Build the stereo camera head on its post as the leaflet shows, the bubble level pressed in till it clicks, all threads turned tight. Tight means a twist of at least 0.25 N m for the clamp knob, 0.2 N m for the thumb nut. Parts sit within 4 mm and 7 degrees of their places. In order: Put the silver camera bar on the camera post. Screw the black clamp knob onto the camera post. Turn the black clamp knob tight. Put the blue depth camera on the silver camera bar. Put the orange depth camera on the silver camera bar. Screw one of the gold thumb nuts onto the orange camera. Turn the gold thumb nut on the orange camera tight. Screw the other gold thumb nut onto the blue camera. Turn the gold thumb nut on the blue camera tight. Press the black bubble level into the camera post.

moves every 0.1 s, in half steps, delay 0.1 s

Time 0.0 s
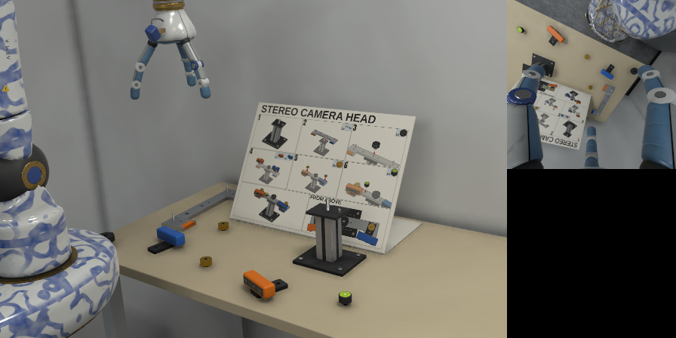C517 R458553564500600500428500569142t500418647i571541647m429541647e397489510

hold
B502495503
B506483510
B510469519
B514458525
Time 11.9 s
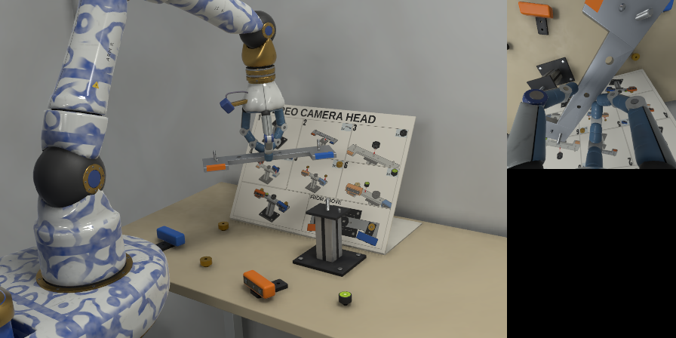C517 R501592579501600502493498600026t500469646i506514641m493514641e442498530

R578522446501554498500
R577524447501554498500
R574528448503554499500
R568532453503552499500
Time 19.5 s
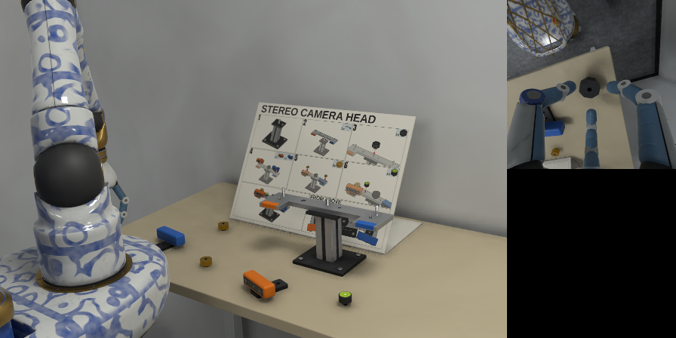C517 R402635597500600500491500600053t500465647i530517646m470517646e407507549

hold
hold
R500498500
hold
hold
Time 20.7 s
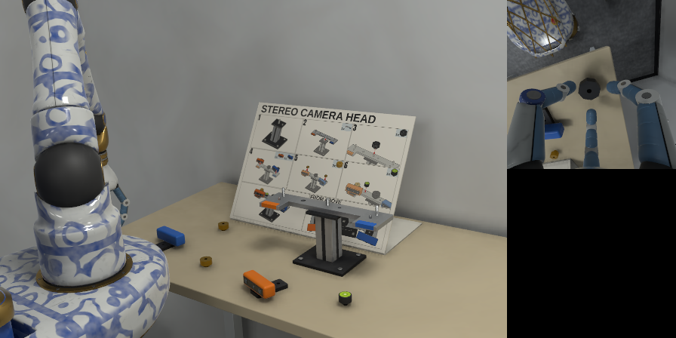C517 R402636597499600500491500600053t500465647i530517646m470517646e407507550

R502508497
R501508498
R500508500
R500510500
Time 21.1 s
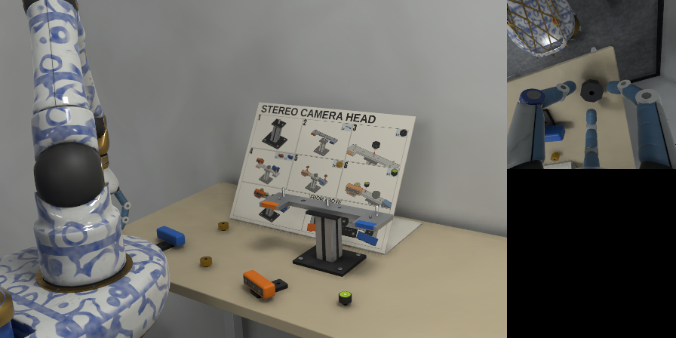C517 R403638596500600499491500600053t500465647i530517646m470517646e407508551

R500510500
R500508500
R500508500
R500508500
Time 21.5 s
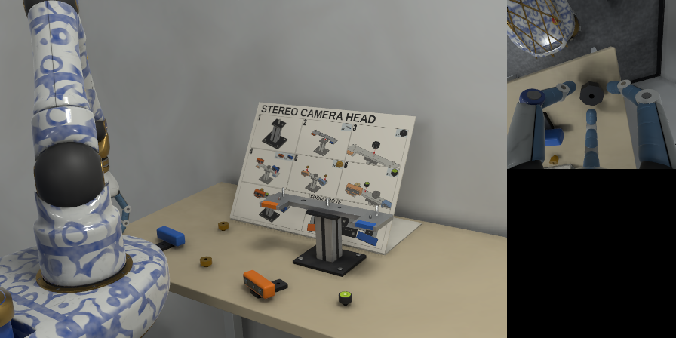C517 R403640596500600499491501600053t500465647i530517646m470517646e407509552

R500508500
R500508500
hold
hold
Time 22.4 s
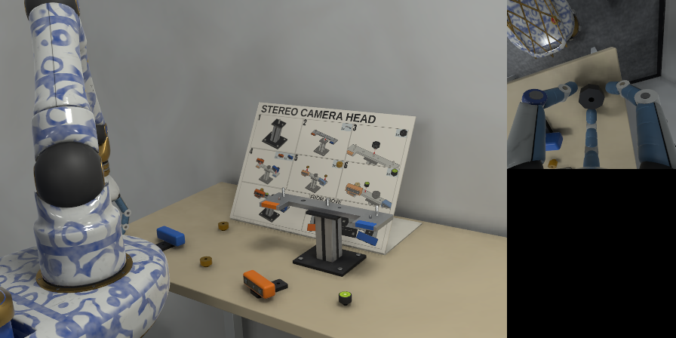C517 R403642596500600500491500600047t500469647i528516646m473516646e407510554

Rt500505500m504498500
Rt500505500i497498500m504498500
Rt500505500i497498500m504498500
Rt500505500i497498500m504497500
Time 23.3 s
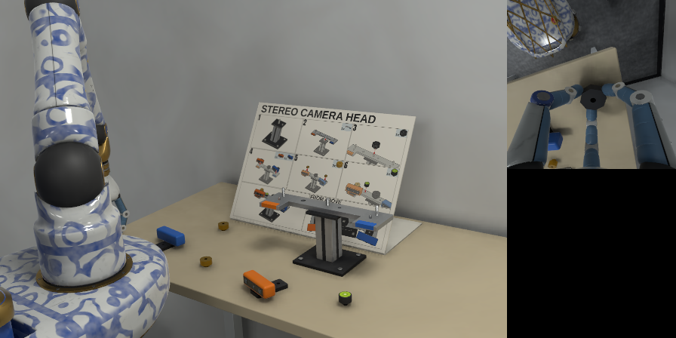C517 R403642596500600500491500600034t500477646i523513646m479513646e407510554

Rt500512495
Rm515492493
hold
hold
R501482498
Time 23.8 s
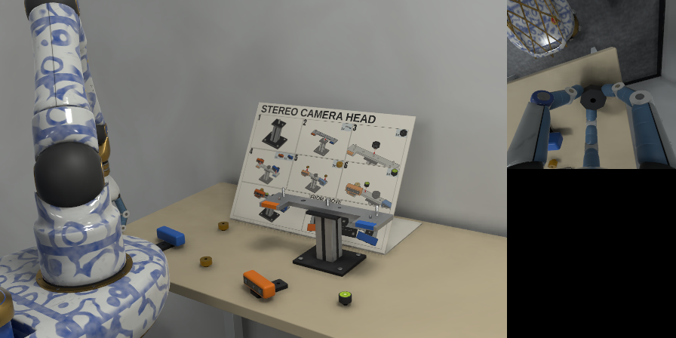C517 R403642596500600500491500600032t500478646i522513646m479512646e407510554

R504464498500498500500
R518448495500490500500
R535436489500482500500
R562432481498468499500
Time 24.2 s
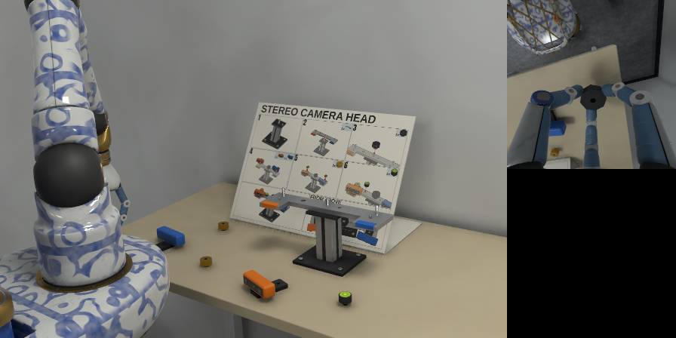C517 R405634595499600500486500599032t500478646i522513646m479512646e409506549

R585434472498456499500
R602442468498448499500
R608450465498444499500
R614458464498442499500i485490493m516493493
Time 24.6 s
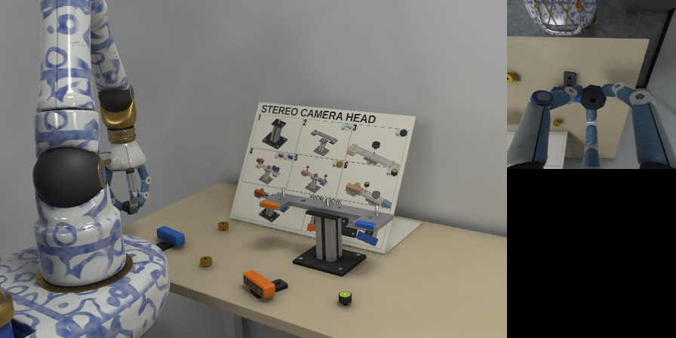C517 R424620590500600500455500589032t500478646i522513646m479512646e419498537

R617462463498442499500
R617466463498440499500
R617470463498440499500
R618472462498440499500
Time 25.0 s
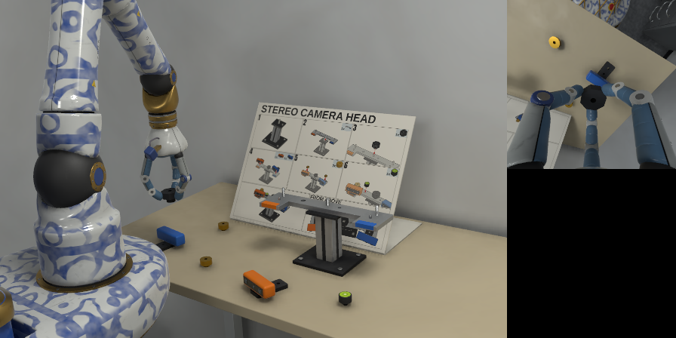C517 R448612583500600500421500561032t500478646i522513646m479513646e428494527

R618474462498440499500e525498487
R616476461499440497500
R616480461499440497500
R619482460499440497500
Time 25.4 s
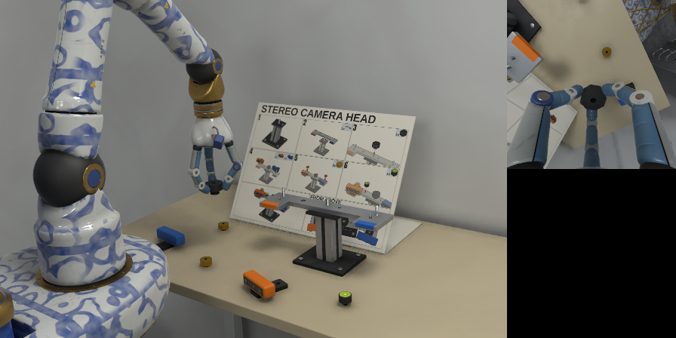C517 R473607575500600500402500521032t500478646i522513646m480513646e435494524

R620482461499438497500
R618484462499438497500
R613486461498440499500
R595490466498450499500
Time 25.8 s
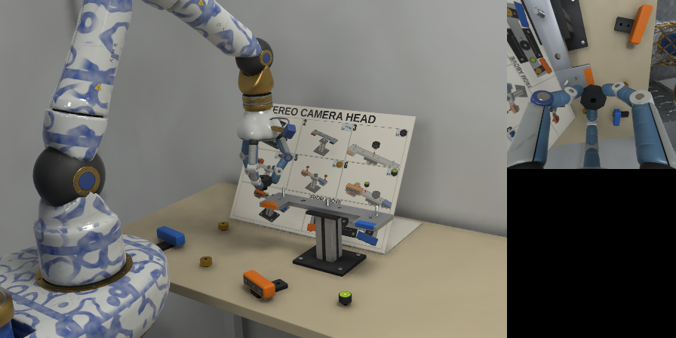C517 R499603568500600500403500476032t500478646i522513646m480513646e445496523

R577494473499460497500e544516490
R565498477499464497500e560518462
R566502476500464500500e584528428
R576504475500462500500e605544404
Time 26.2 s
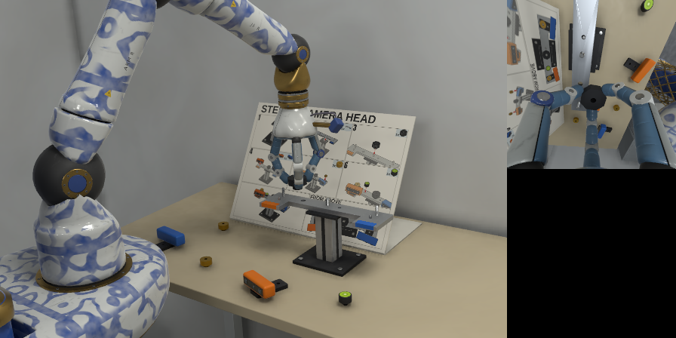C517 R516602562500600500415500447032t500478646i522513646m480513646e457500520

R570506476501464498500e600556405
R549512484504476498500e567546434
R522518492503490499500e534528470
Rt500510496i485492493m514493494e514512490
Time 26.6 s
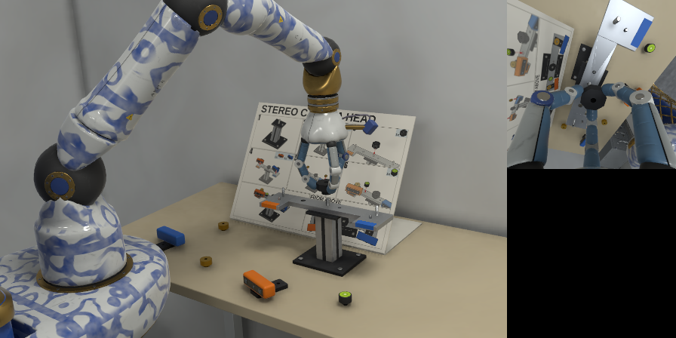C517 R528604558500600500428500431032t500478646i522513646m480513646e476510503

R501504503t500507497i488494495m510495496
hold
hold
Rt500508497
hold
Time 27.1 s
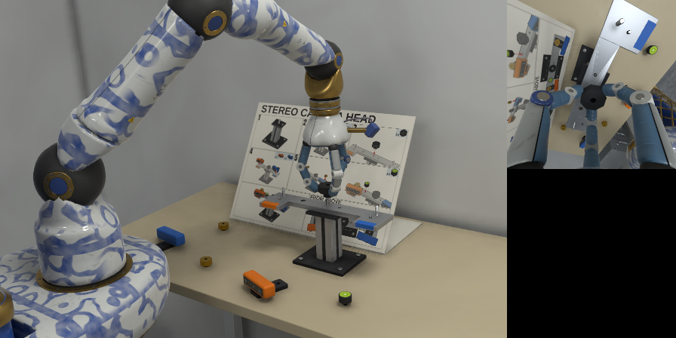C517 R529605559500600501428501430033t500477646i522513646m479512646e478512502

hold
R500500500
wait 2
R499502502
R500502504e509508497
R500502507e513512494
R501500506499500502500e510510495
Re506506499
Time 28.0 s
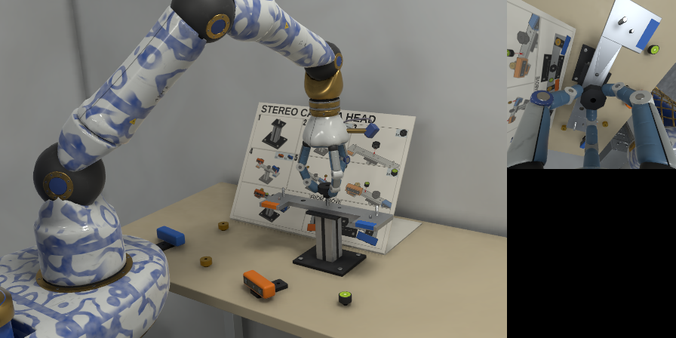C517 R529606559500600501428501430033t500477646i522513646m479512646e479513501

R499500502
hold
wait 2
R499500502
R501502503e508508491
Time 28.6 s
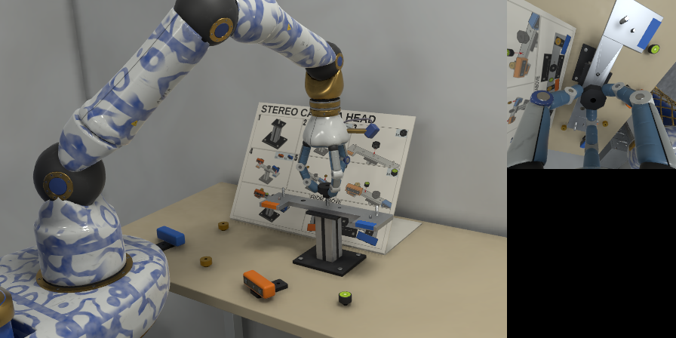C517 R528606560500600500428500430033t500477646i522513646m479512646e480514501

R502504501e510510488
R501504498e508508488
R498504499
hold
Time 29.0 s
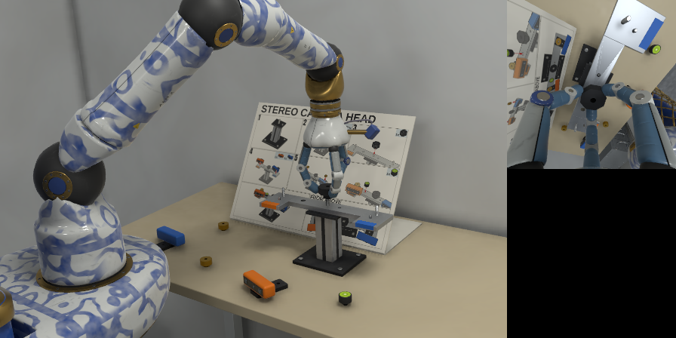C517 R529607560500600500428500430033t500477646i522513646m479512646e482516499

R500504500
R500504500
R500506500
R500506500
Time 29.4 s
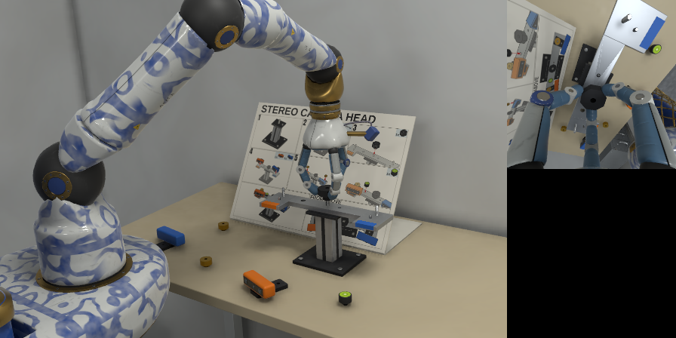C517 R528608560500600500428500430033t500477646i522513646m479512646e482516499

R500508500
R500508500
R500506500
R500504500
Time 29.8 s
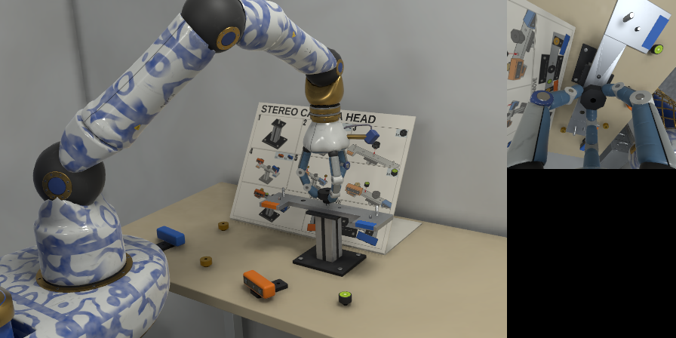C517 R528609560500600500428500430033t500477646i522513646m479512646e483517500

hold
Rm511496496
R502502501
Rt500507498
R500500500501502498500t500508497i487492494m513494495
R500500500501522498500t500509497i485490493m515493494
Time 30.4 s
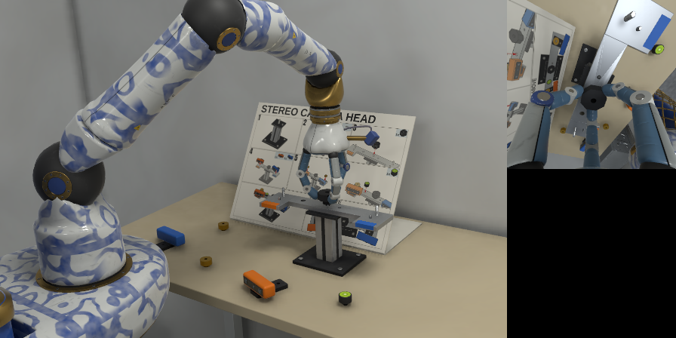C517 R528610560500600500428500430033t500478646i522514646m479513646e483517500

R503500499500550500500t500511496i483490492m516492493
R503500499500580500500t500507498i488493495m510495496
R503500499501602498500t500508497i487493494m511494495
R501500498501612498500t500509496i485492493m513493494
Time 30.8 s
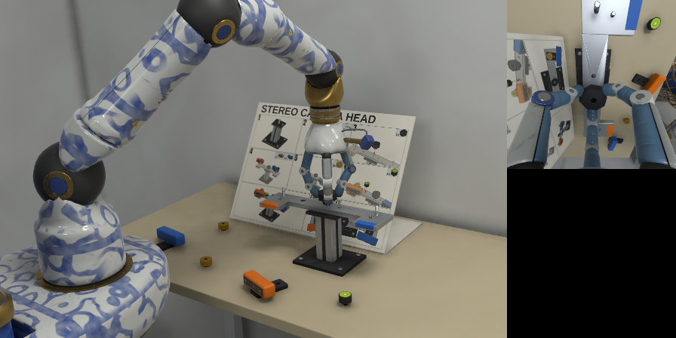C517 R529610560500600501405500468033t500478646i523513646m480513646e481515502

R501500498501616498500t500510495i483491492m514492493
R501500498501616498500t500511495i482491492m515492493
R501500498500616500500
R498500499500616500500
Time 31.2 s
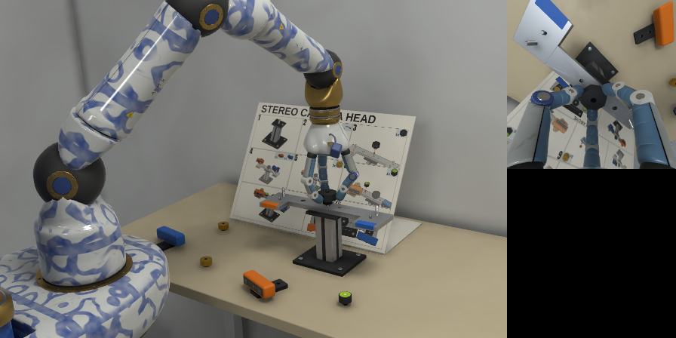C517 R529610559501600501413501550032t500478646i523513646m480513646e477511507

R498498499501614498500
R498498499501614498500
R497498501500616500500
R497498501500616500500
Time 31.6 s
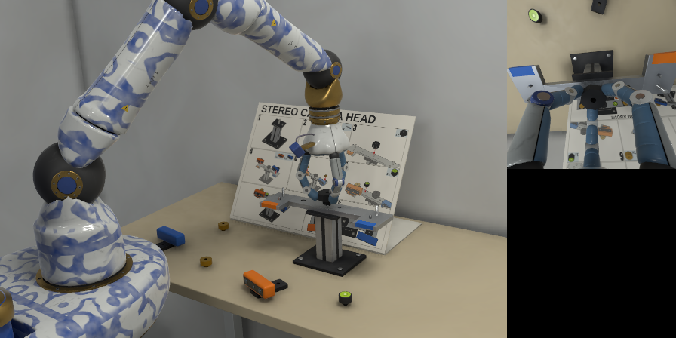C517 R528610559501600500481500598032t500478646i523512646m480513646e473509513

R499498502501614498500
R498498503501614498500e490498520
R498498503500614500500
R498498503500614500500t501512495i482493492m514492493
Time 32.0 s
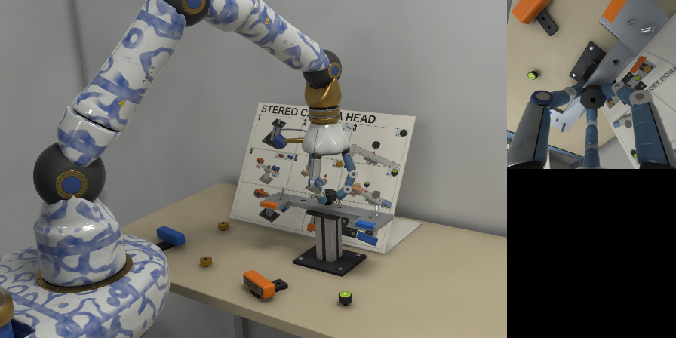C517 R528610559500600499562500579032t500477646i523512646m480512646e470508518

R500498504501614498500
R500498504501616498500
R500498504501616498500
R500498504500614500500
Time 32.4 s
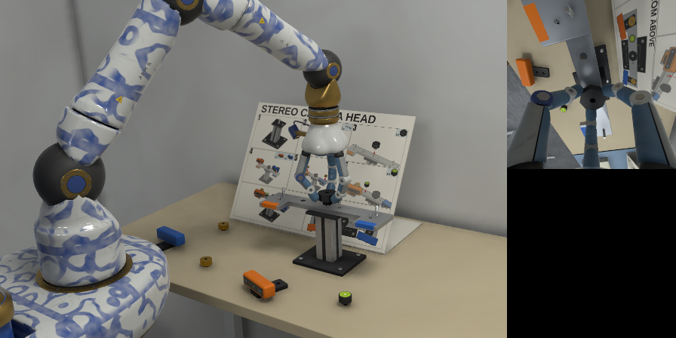C517 R528610559499600500599501516032t500477646i521513645m479511646e467507523

R501498506500614500500i484491492m517494493
R502498504499614497500
R502496504499614497500
R502496504501614498500
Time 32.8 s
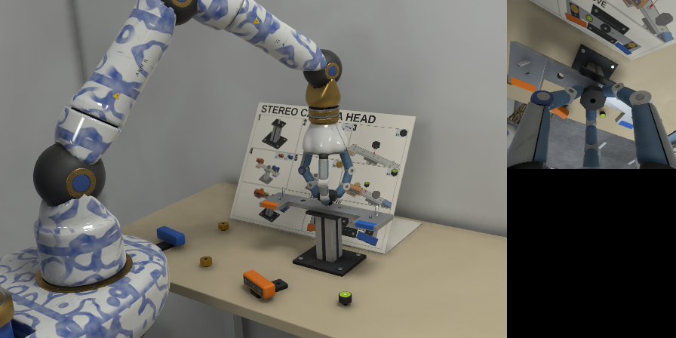C517 R528610560499600500570500428032t500477646i521513645m478512646e464508528

R502498504501614498500
R502498504500616500500
R503496502500616500500e493504519
R503496502501614498500
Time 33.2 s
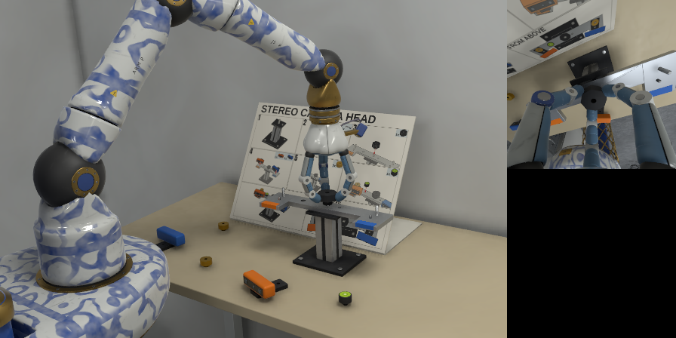C517 R528611560499600500491500400032t500478646i522514646m479513646e462509534

R502496501501614498500t501510496m517491492
R502496501501614498500
R502496501500610500500
R502496501500592500500e483514537
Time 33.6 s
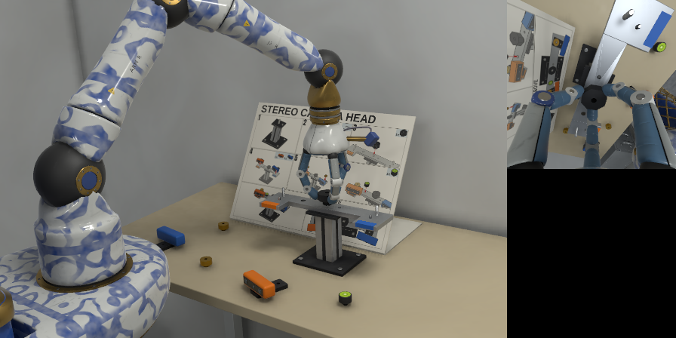C517 R528611560500600501426501433032t500478646i523514646m480514646e460510538

R502496501500566500500t501510496m515491493e477522554
R501496503500534500500
Re490510520
hold
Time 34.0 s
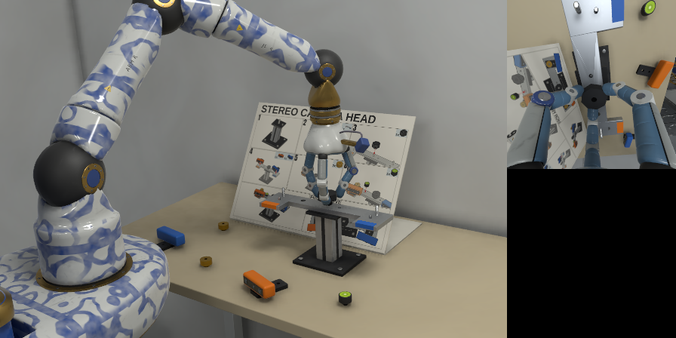C517 R529611560500600501402500478032t500478646i524513646m481514646e456513546

R499496502498500499500
hold
hold
Rt501508497i485494494m510493495
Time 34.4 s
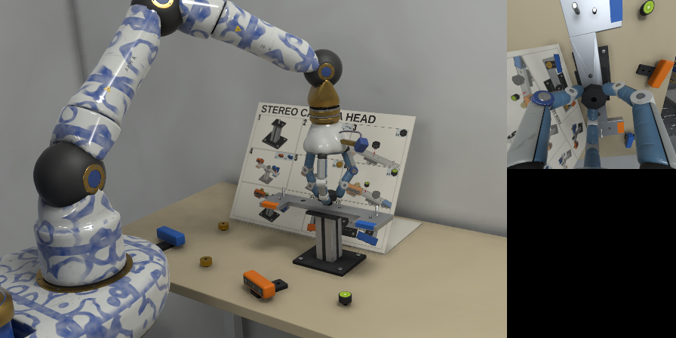C517 R529611560500600500402500479032t500478646i524513646m481514646e455514548

Rt500503499i495498499m503498499e497502505
R497496501t500499500i501500500m499500500
R496496500500494500500t500499500i501501500m499501500e495502508
R497498498500474500500t500498500i501501500m498501500e499500502
R498500499500450500500t500498500
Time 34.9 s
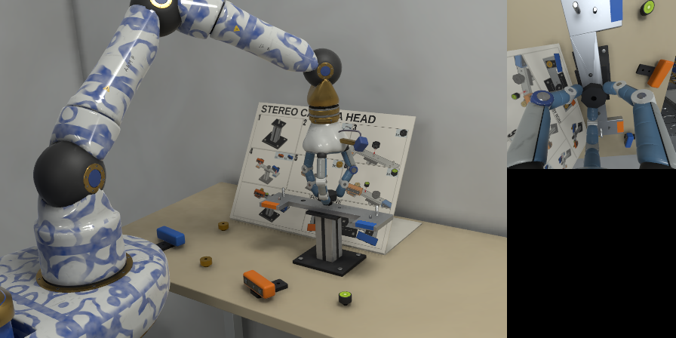C517 R528610560501600501403501477036t500476647i526513647m480514646e454514549

R501500498499420502500t500493500i504503500m495503500
R501500498499398502500t500493500i505503500m494502500
R500502500500388500500i503503500
R498500499500386500500i500501500m497500500e517484463
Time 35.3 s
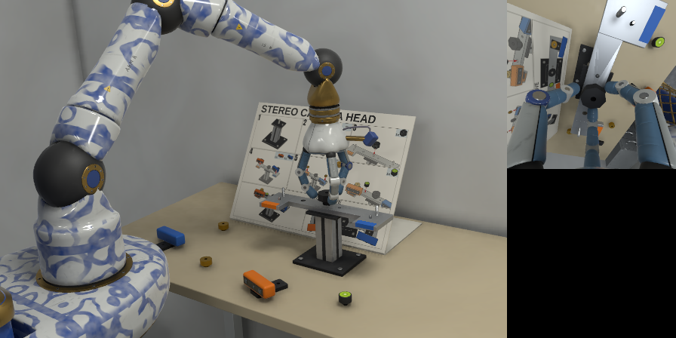C517 R528610560500600501429500430046t500470647i529516647m475516646e456512545

R499500497500384500500i498500500m498500500
R501498498500384500500i498499500
R500500500499386502500
R502498501499386502500
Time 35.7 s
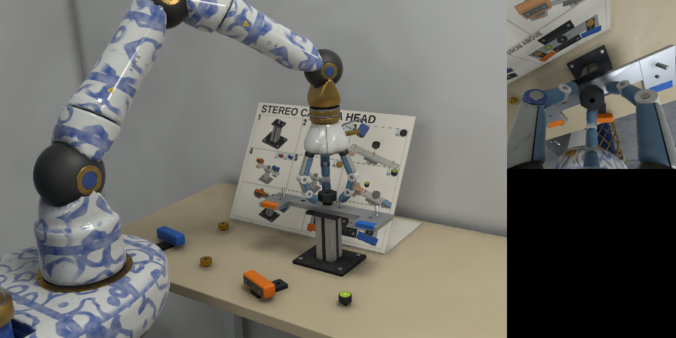C517 R528610559499600500506500400049t500468647i529517647m472516646e459510538

R501500498500386500500
R498500499500386500500
R500500500500384500500
R500500500499386502500
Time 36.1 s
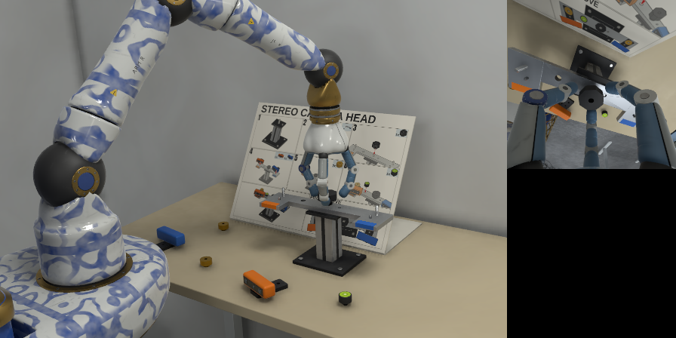C517 R528610560500600500579500439049t500468647i528516647m472516646e462508533

R501500498499386502500
R500500500499386502500
R500500500499386502500
R500500500499384502500
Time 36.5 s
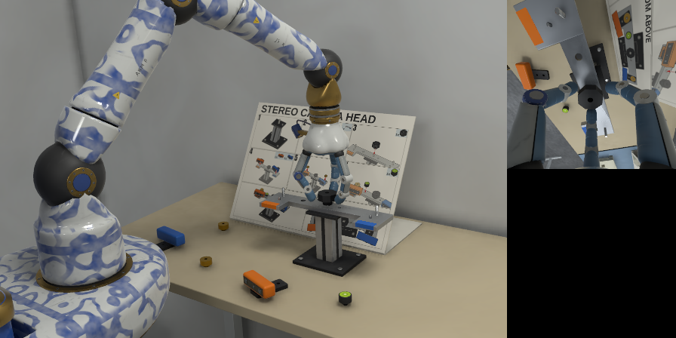C517 R528610560500600499598500520049t500468647i528516647m472516646e465508528

R501500498500386500500
R500500500500386500500
R500498500499386502500
R500500500499386502500
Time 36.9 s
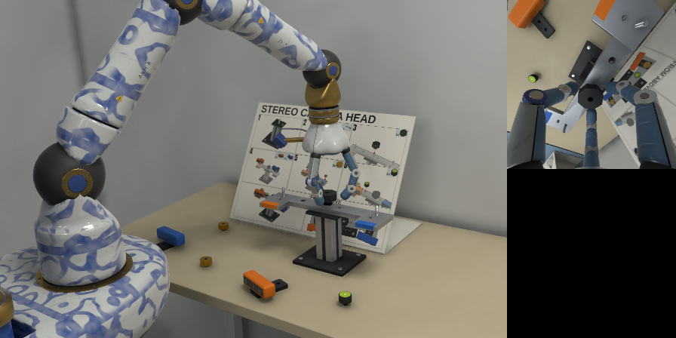C517 R528610560501600499549500587049t500468647i528516647m472516646e467507523

R500500500499386502500
R498500499499384502500
R498500499500386500500
R500500500500386500500
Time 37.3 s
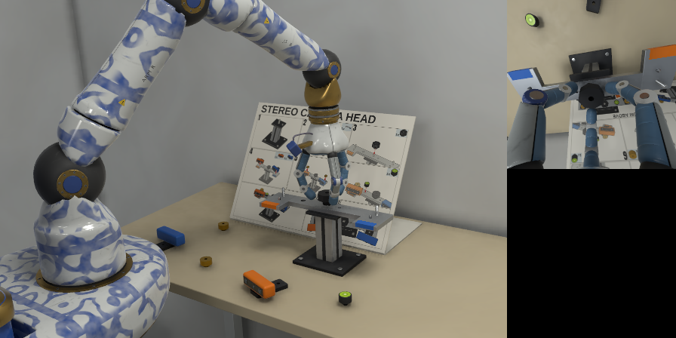C517 R528610560501600499466501594049t500468647i528516647m472516646e470508518

R500500500499386502500
R500502500499386502500
R501500498499386502500
R499500497499384502500
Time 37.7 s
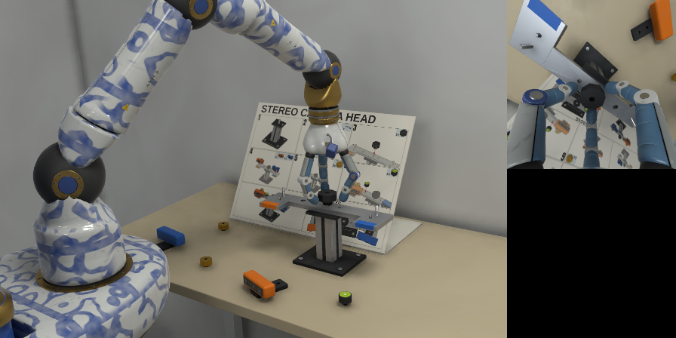C517 R528610560501600500407501537049t500468647i528516647m472516646e473509513

R500500500502384501500
R500500500502390501500t500503500i498499500m502499500
R500500500500410500500t500505500i496497500m504498500e522518466
R500502500500434500500t500505500e527524462
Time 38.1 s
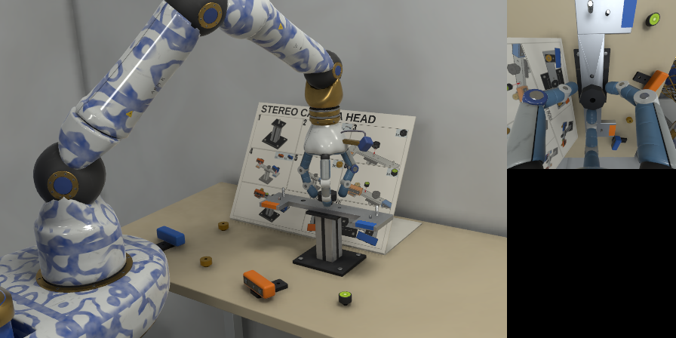C517 R528610560500600501411500454048t500469647i528516647m472516646e477511507

R500500500500464500500t500505500i496498500m504497500
R500500500500494500500t500505500i496498500m504497500e509506489
R499500502500524500500t500505500i496498500m504497500e505504496
R500500500500550500500t500501500i499500500m504498500
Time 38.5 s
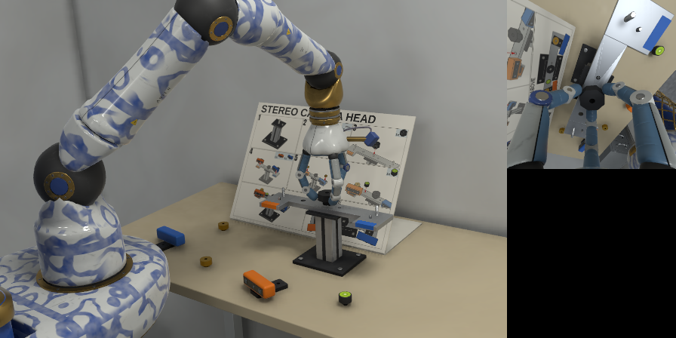C517 R528610560500600501429501430037t500475647i524513647m477513647e480514502

R500500500500580500500t500503498i495498498m504497498
R500500500501602498500t500509496i488495495m510493495
R500500500501612498500t500514494i482492492m515490492
R499498502501616498500i482492492m515490492
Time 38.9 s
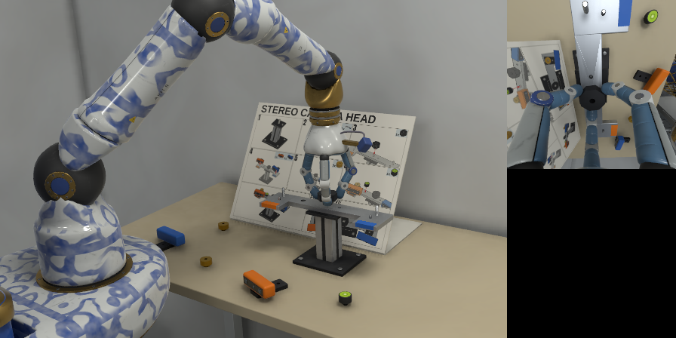C517 R528610559500600501403500477034t500477646i523512647m479513646e478512505

R499498502500616500500
R499498502500616500500
R501496503501616498500
R501496503501616498500i482493493
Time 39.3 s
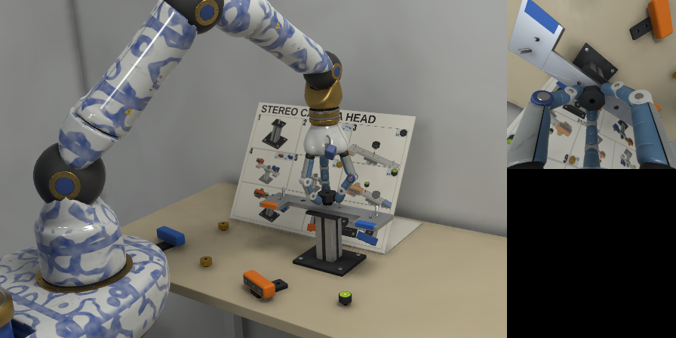C517 R528611559500600500419500558033t500477646i523511646m479513646e474510511

R501496503501614498500
R501496503501614498500
R501496503501614498500
R502496504501614498500i482495493m515490493
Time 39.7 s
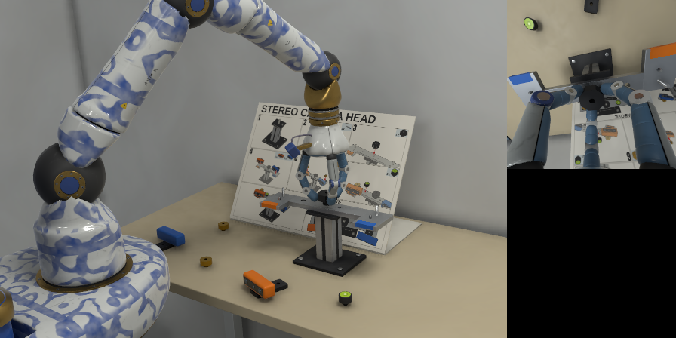C517 R528611559501600500491500600032t500477646i523511646m479512646e471508517

R502496504500616500500
R502496504501616498500
R502496504501616498500
R503496502501616498500
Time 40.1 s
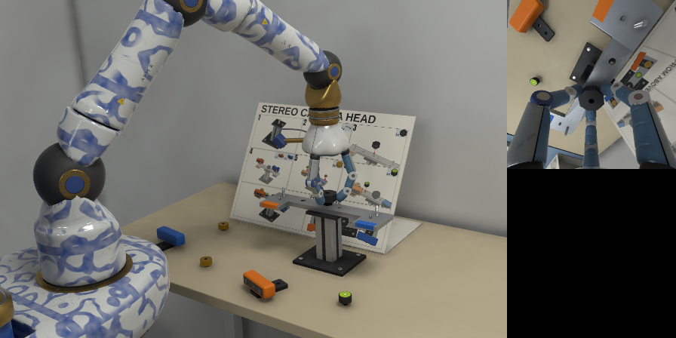C517 R528611559500600499569501572032t500477646i522511646m478511646e468508522

R503496502501614498500
R503496502499614497500
R502496501501614498500
R502496501501616498500
